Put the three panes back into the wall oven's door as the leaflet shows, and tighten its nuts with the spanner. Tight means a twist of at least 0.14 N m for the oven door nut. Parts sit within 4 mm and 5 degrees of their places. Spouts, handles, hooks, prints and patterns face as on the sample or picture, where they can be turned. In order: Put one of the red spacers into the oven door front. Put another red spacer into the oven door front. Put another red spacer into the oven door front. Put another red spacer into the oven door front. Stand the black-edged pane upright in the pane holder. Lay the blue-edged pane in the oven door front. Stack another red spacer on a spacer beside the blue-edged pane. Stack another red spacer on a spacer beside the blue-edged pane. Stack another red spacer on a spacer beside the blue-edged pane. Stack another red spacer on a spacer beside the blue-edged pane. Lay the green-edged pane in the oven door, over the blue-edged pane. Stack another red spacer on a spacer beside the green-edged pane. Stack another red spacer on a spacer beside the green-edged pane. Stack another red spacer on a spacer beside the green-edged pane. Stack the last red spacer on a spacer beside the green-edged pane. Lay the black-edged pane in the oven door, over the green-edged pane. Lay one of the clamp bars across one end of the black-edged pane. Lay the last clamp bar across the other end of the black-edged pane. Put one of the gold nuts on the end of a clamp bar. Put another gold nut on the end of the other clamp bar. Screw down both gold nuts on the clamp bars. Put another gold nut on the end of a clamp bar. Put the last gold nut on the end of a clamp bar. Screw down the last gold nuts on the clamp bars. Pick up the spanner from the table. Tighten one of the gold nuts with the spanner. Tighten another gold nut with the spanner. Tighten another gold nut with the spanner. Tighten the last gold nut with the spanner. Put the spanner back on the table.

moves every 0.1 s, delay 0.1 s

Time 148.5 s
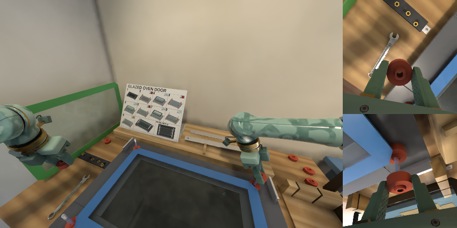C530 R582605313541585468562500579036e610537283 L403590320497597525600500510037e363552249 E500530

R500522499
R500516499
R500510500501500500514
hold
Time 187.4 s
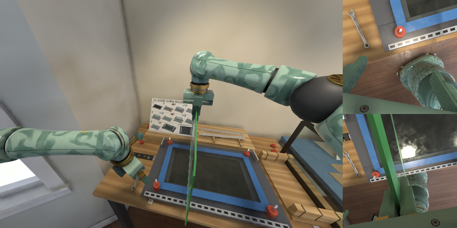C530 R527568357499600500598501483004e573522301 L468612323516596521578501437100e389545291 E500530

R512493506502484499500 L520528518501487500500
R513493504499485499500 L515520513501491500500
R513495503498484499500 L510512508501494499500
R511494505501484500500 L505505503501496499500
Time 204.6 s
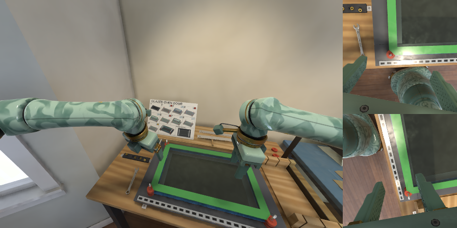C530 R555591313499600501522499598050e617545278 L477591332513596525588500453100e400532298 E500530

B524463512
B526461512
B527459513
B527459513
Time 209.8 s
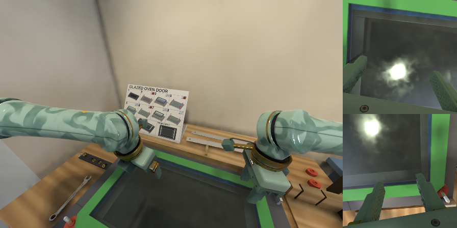C530 R555590296500600501525499597050e622540270 L477590315513596525588501453100e399527292 E500530

R501499498498513494500
R501500496498515494500
R501499496498516494500
R501499496498516493500
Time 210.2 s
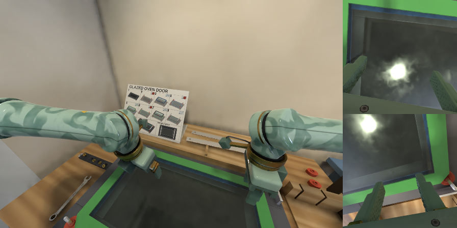C530 R555590294508600496544500590050e620536273 L477590315513596525588501453100e399527292 E500530

R501499496498517493500
R501499495497517493500
R501499496497516493500
R504499498499516494500
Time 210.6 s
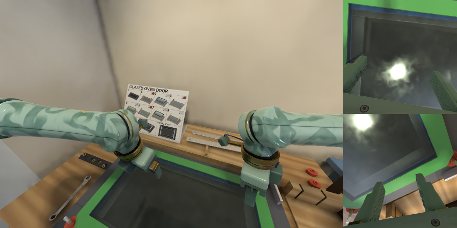C530 R556590293517598489566497575050e616531277 L477590315513596525588501453100e399527292 E500530

R508499501500516494500
R514501504501517494500
R519502507503517495500
R523502510505516495500
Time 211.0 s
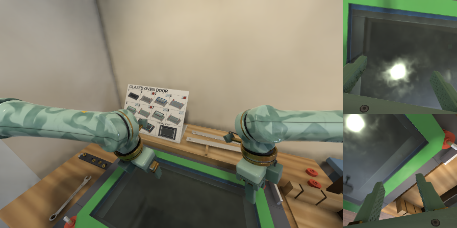C530 R560590294522596484582490556050e614527277 L477590315513596525588500453100e399527292 E500530

R526503512506515494500
R528503513506516494500
R528503514506516495500
R528503514506516495500
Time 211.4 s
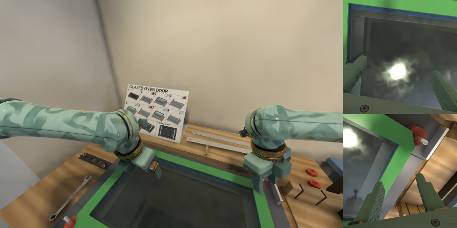C530 R572591299526596486592480532050e619527271 L477590315513596525588500453100e399527292 E500530

R529503513506516494500
R528503513506516494500
R528503514507516494500
R528503513507516494500
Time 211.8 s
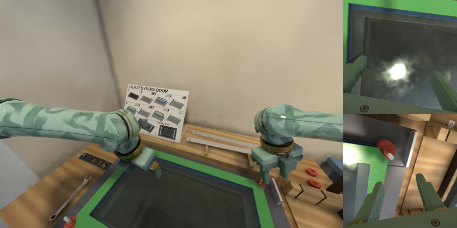C530 R585593305530594488595470506050e622529267 L477590315513596525588500453100e399528292 E500530

R528502513506516494500
R529502513506516494500
R528503513506515494500
R528503513506516495500
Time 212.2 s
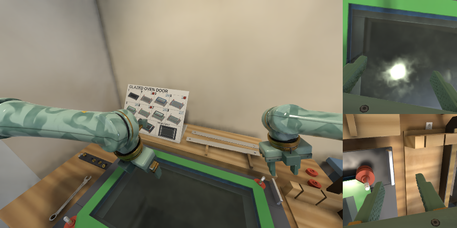C530 R598594311536593488590463479050e624530264 L477590315513596525588500453100e399527292 E500530

R528503513507516495500
R528503513507516494500
R526503511506516494500
R524504509506516495500
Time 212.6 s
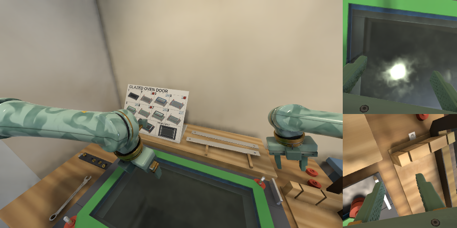C530 R610596317540591487579459454050e625531264 L477590315513596525588501453100e399528292 E500530

R522505508506516495500
R520506506506517496500
R518507504505517496500
R516507503505516496500
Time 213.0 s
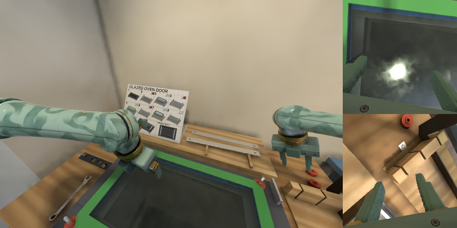C530 R620599320542589483561459432050e625532265 L477590315513596525588501453100e399527292 E500530

R516507503506516496500
R516507502506517496500e501512502
R516508502505517497500e501513502
R516508502505516497500
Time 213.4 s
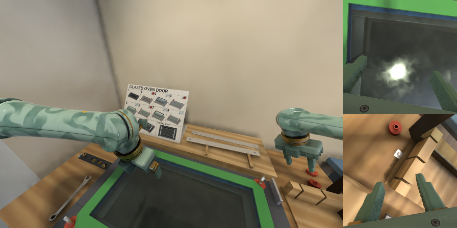C530 R627602321542588479539462416050e625535266 L477590315513596525588501453100e399527292 E500530

R515507503505516496500
R516507502505517496500
R516508502506517496500
R516508502506517496500
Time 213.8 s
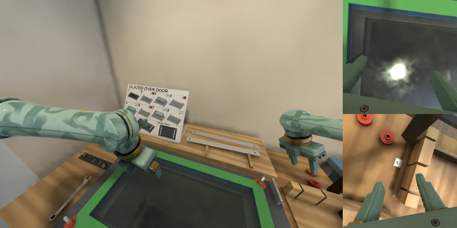C530 R635606322541588475513467406050e624537268 L477590315513596525588501453100e399527292 E500530

R516508503505516497500
R516507503505516497500
R515507503505517496500
R515507502505517496500
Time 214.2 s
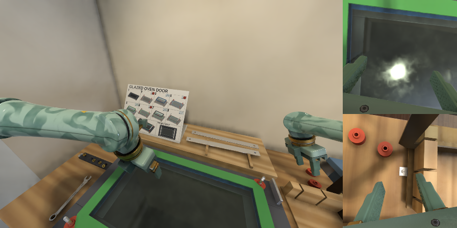C530 R642609324538588471486474404050e622539270 L477590315513596525588501453100e399527292 E500530

R515508502506516496500
R516508503506516496500
R516508503505517496500
R515508503505517496500
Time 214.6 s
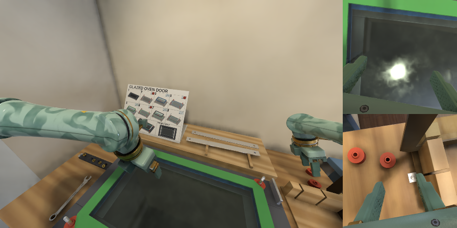C530 R649613325535588468460483410050e620542274 L477590315513596525588501453100e399527292 E500530

R515507503506516497500
R516507502506516496500 L500499499
R517508500505515496500
R521510492505510495500
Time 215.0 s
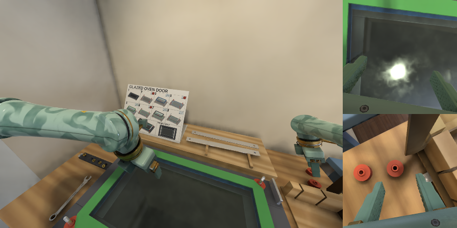C530 R656617326532589466438493422050e616547278 L477590315513596525588501453100e399527292 E500530

R522512484504504494500
R514514487502501496500
R504514496
R500509501
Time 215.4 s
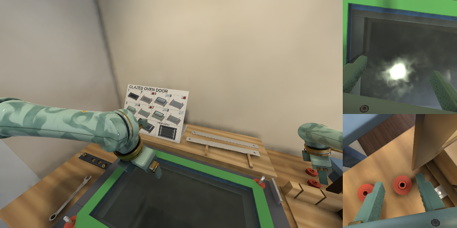C530 R663623322535588468432500426050e618550276 L477590315513596525588501453100e399527292 E500530

R499503500
hold
hold
R500506500
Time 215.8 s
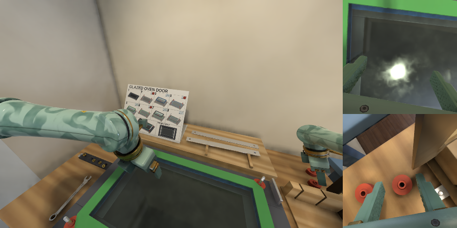C530 R663625322535588468432500426050e617552276 L477590315513596525588501453100e399527292 E500530

R500512499
R500515499
R501516499
R500515499
